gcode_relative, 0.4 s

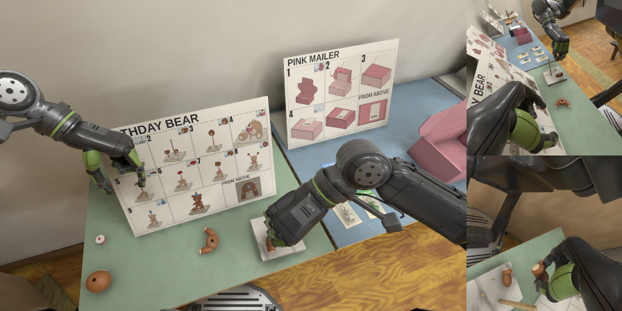R 255 -95 147, 22 22 -95, -71 71 1, 7, tips 15 32 124, 16 63 125, 7 45 63, -10 43 56, -22 42 51. L 318 219 231, -41 -11 -91, -26 97 0, 28, tips 15 -17 125, 15 -77 126, 6 -43 74, -10 -40 66, -22 -40 59. Base. Head 0 53. Camera 96 1 628, 60 0 -80, 0 -100 0

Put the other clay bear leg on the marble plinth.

T1 G91 G1 X15.4 Y-52.5 Z-62.5 A-1.1 B1.0 C-12.8 S0.0
T1 M100 (thumb) 0.8 -3.7 2.0
T1 M100 (index) -0.3 2.8 1.3
T2 G91 G1 X-0.3 Y-0.8 Z0.3 A0.0 B0.0 C0.0 S28.6
